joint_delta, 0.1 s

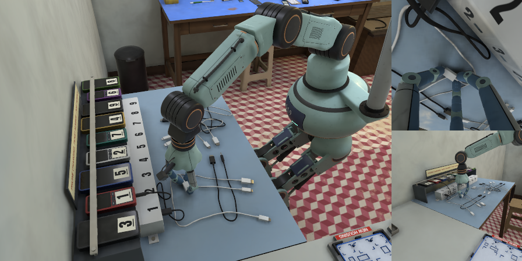R joints -29 53 52 -7 67 108, 563 313 18, 1 -3 -100, 23 -97 3, 19, tips 0 -35 147, 8 4 147, -8 4 146. Torso joints 203. Base. Camera 659 833 672, -18 -73 -66, -97 24 0

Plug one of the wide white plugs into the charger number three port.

R516483526545475467485t500510496i489494493m512494493 B500500500
